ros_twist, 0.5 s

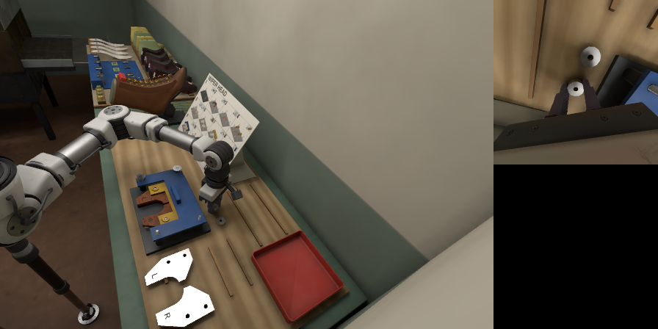R 714 11 29, 0 0 -100, -79 -61 0, 27. Base. Camera 533 -443 649, 39 65 -65, 91 -40 15

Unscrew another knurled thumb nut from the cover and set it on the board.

twist: {linear: {x: -0.001, y: 0.001, z: 0.012}, angular: {x: 0.00, y: 0.00, z: -0.11}}
gripper: {position: 0.044}
cmd_vel: {linear: {x: 0.000, y: 0.000}, angular: {z: 0.000}}
